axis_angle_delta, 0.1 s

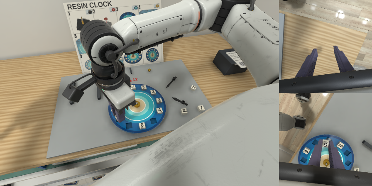R 350 -94 81, 1 1 -100, 99 11 1, 19. L 505 316 127, 1 0 -100, -5 100 0, 50. Base. Head -32 52. Camera 134 -40 471, 52 -33 -79, -53 -85 0

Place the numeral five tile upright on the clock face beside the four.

right position: -2.4 -4.1 0.2; rotation: -0.03 0.02 1.00 26.3; gripper: 0.9
left position: 0.0 0.0 0.0; rotation: 0.97 -0.24 0.07 0.1
base: 0.0 0.0 0.0
